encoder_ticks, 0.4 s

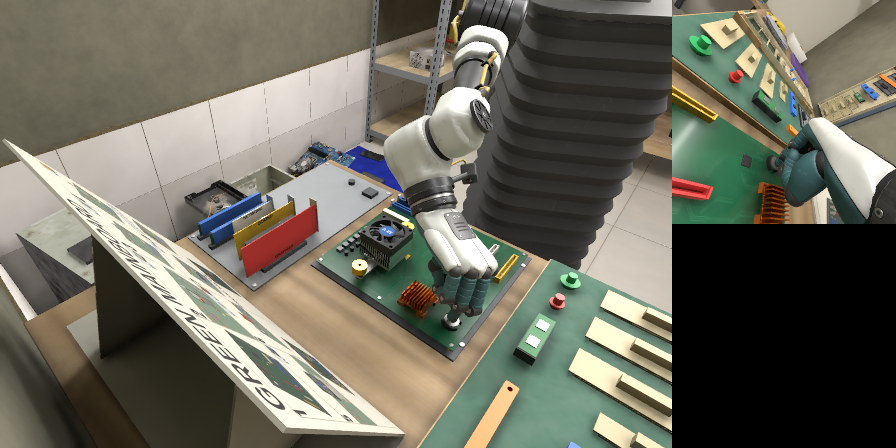R joints 39 12 44 52 -47 -80, 648 -268 20, 37 -5 -93, 65 73 22, 0, tips 21 44 80, 18 45 124, 6 43 74, -10 40 66, -23 39 60. Torso joints 440. Base. Camera 1012 -353 441, -76 -16 -62, -21 98 1
2492,2184,2550,2637,1512,1136,0,21,44,80,18,45,124,6,43,74,-10,40,66,-23,39,60,440,0,0,2048

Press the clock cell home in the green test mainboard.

2544,2185,2420,2688,1547,1049,0,21,44,81,17,48,125,6,43,75,-10,40,66,-23,39,60,439,0,0,2048
